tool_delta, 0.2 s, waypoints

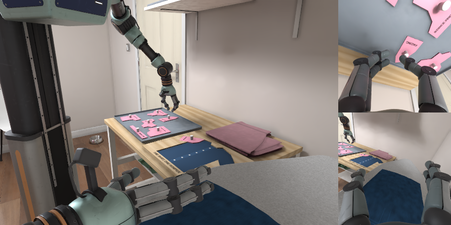R -12 202 306, 64 7 77, 75 -29 -59, 126, tips 0 -75 146, 12 74 147, -12 74 147. L 5 366 1256, 12 98 17, -83 1 56, 20, tips 0 19 145, 12 -17 146, -12 -18 147. Base. Camera 457, 0 30 95, 100 1 0

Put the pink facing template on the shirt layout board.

R500500500 L479528511498514491499t500501500i500500500m500501500 B500500500
